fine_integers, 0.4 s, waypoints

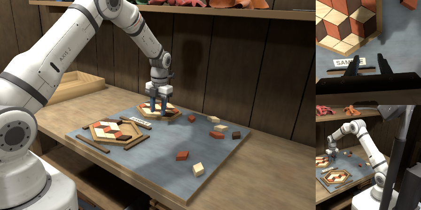R 673 34 77, 0 1 -100, 0 -100 -1, 44. Base. Camera -115 -536 495, 75 55 -37, 60 -80 4
67310,3398,7698,-31360,3,-39,4421,0,0,0

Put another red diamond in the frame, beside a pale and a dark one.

78333,-5541,7230,-31406,-138,-117,4421,17,0,0
